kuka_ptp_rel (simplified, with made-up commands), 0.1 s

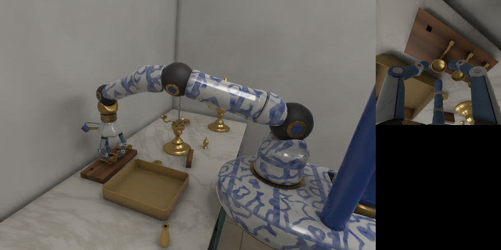R joints -13 70 -32 51 33 66 74, 686 5 85, 0 0 -100, 5 -100 0, 46, tips 0 -31 146, 27 16 147, -27 16 147. Torso joints 576. Base. Camera 150 614 555, 30 -87 -39, -93 -36 7

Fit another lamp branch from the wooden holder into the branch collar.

PTP_REL {A1 -0.03, A2 -0.07, A3 0.00, A4 0.12, A5 0.00, A6 -0.05, A7 -0.03}
GRIP(46.2)
